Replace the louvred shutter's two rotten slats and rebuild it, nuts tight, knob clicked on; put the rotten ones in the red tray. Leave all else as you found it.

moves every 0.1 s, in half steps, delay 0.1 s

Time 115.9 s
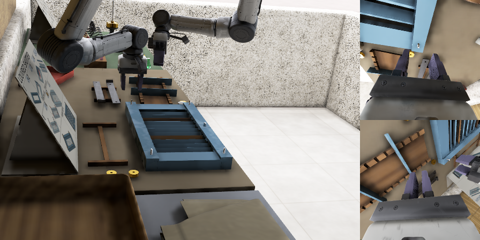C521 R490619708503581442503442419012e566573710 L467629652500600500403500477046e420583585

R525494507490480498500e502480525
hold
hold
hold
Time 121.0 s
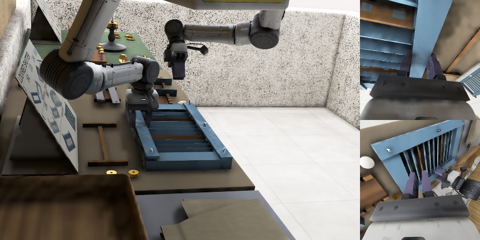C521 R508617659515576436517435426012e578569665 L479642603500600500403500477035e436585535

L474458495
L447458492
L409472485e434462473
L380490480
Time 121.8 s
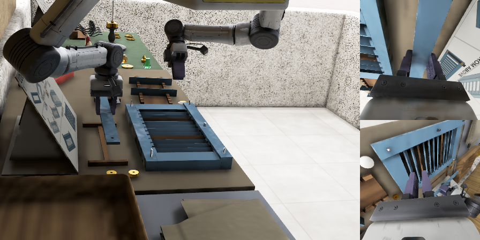C521 R508617659515576436517435426012e578569665 L449633598500600500403501477035e416572525

L476566496
L494558499
L500544500
L500530500500500502512
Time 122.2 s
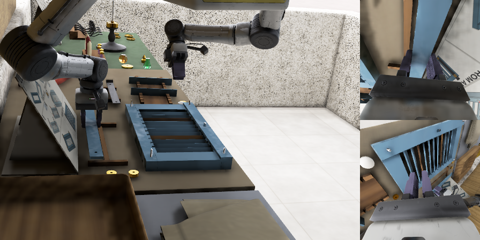C521 R508617659515576436517435426012e578569665 L441645597500600500403500476035e417572524

L500516500
hold
hold
hold
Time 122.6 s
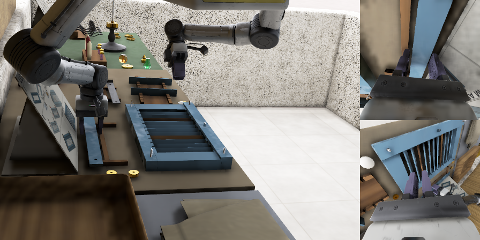C521 R508617659515576436517435426012e578569665 L441649597500600500403500476047e418573524

hold
L500472500
L504444501
L520416504
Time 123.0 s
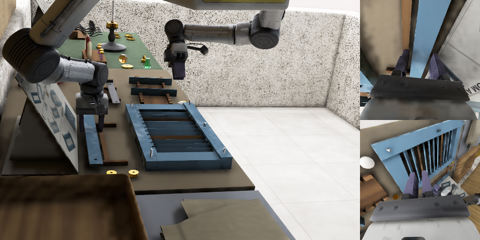C521 R508617659515576436517435426012e578569665 L441646597499600500403500476047e418573524

L547408509e491492506
L590436519e519520528
L623474527
L647498531
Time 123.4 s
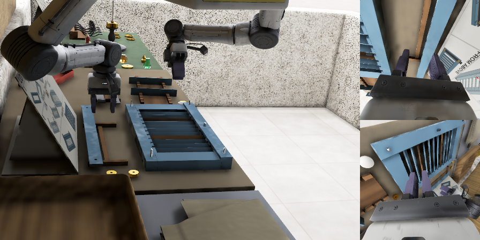C521 R508617659515576436517435426012e578569665 L453631599499600500403499476047e417572525

L647500529
L643500529
L641500530
L645500531e599538561
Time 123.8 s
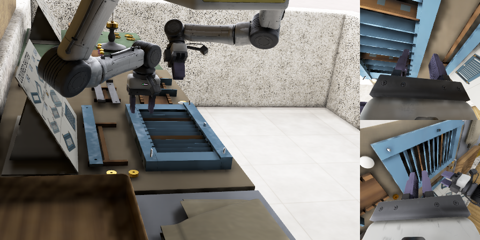C521 R508617659515576436517435426012e578569665 L483631605499600500403499476047e434584537

L643500529
L641498530500502498500
L637500527
L624502525
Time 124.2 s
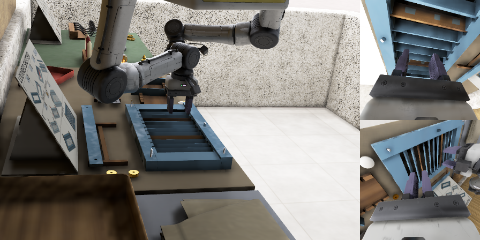C521 R508617659515576436517435426012e578569665 L512631612500600500403500477047e456591549

L600508521
L563522514
L531532506e522498514
L510526500
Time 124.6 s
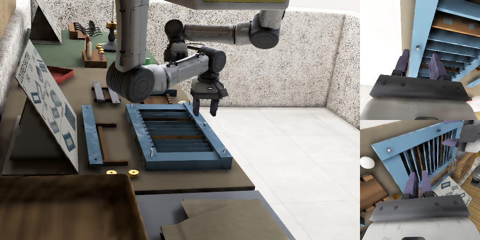C521 R508617659515576436517435426012e578569665 L531634615500600500403500477047e473592556

hold
hold
hold
L500516500
L500534500
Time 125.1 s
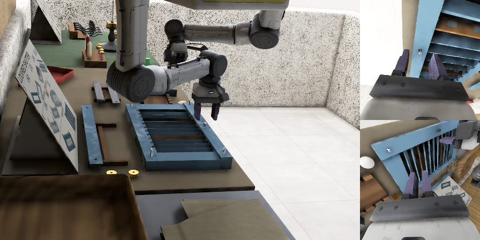C521 R508617659515576436517435426012e578569665 L531636615500600500403500477047e474591557

L500542500
L500534500
L500520500
hold
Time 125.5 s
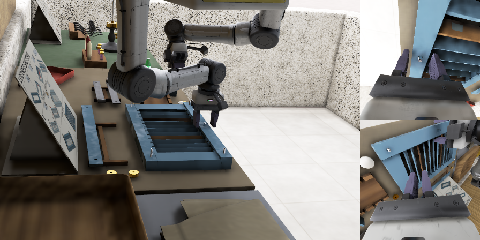C521 R508617659515576436517435426012e578569665 L531644615500600500403500477047e474592557

hold
L500500500500500500460
L500500500500500500460
L500500500500500500460
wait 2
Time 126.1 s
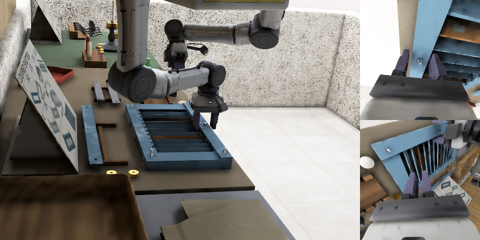C521 R508617659515576436517435426012e578569665 L531645615500600500403500477044e475592557

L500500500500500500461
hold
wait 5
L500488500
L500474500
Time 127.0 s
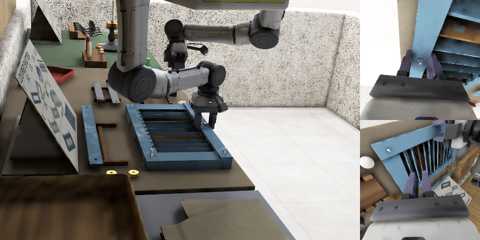C521 R508617659515576436517435426012e578569665 L531644615500600500403500477035e475592557

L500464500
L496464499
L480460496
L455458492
